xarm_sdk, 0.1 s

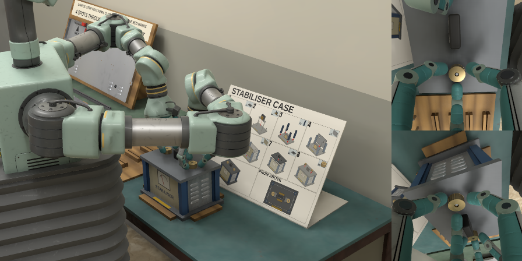R 426 10 146, -6 20 -98, -85 51 16, 32, tips 0 -24 147, 22 12 147, -20 12 146. L 388 127 148, 7 -20 -98, -71 -70 9, 32, tips 0 24 147, 20 -12 146, -22 -12 147. Base. Camera -61 -1397 909, 30 86 -41, 94 -35 -3
right.set_servo_cartesian([425.5, 10.3, 145.5, 170.9, 7.8, -122.0])
right.set_gripper_position(193)
right.move_thumb(0.0, -24.0, 146.6)
right.move_index(21.7, 12.1, 146.7)
right.move_middle(-20.4, 11.9, 146.2)
left.set_servo_cartesian([388.4, 126.6, 148.1, 174.8, -10.8, -44.7])
left.set_gripper_position(189)
left.move_thumb(0.0, 23.5, 146.6)
left.move_index(19.9, -11.7, 146.2)
left.move_middle(-21.7, -11.9, 147.1)
base.move(0.0, 0.0, 0.0)

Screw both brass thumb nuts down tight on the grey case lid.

right.set_servo_cartesian([425.7, 10.1, 145.9, 178.1, 12.1, -82.7])
right.set_gripper_position(195)
right.move_thumb(0.0, -23.6, 146.6)
right.move_index(21.7, 12.4, 146.5)
right.move_middle(-20.8, 12.4, 146.2)
left.set_servo_cartesian([388.4, 126.3, 147.8, 169.0, -5.1, -6.3])
left.set_gripper_position(195)
left.move_thumb(0.0, 24.1, 146.7)
left.move_index(21.1, -12.0, 146.5)
left.move_middle(-21.6, -12.1, 147.1)
